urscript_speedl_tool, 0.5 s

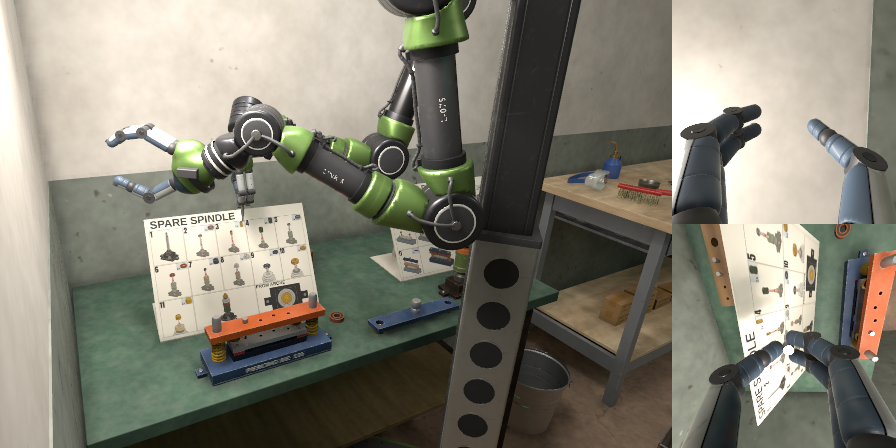R -219 390 1130, 0 99 12, 48 10 -87, 4, tips 0 -10 145, 12 11 146, -12 12 146. L -341 204 756, -100 -4 -1, -4 100 0, 50, tips 0 35 145, 12 -33 146, -12 -33 147. Base. Camera 1489, 2 37 93, 100 -4 0

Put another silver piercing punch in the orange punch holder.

speedl(in_tool([-0.061, 0.218, 0.071, -0.12, -0.09, -0.28]), a=5) # right
rq_move(254) # right
set_thumb([0.000, 0.000, 0.000]) # right
set_index([0.000, 0.000, 0.000]) # right
set_middle([0.000, 0.000, 0.000]) # right
speedl(in_tool([-0.001, 0.000, 0.001, 0.00, 0.00, 0.00]), a=5) # left
rq_move(153) # left
set_thumb([0.000, 0.000, 0.000]) # left
set_index([0.000, 0.000, 0.000]) # left
set_middle([0.000, 0.000, 0.000]) # left
set_base([0.000, 0.000, 0.000])
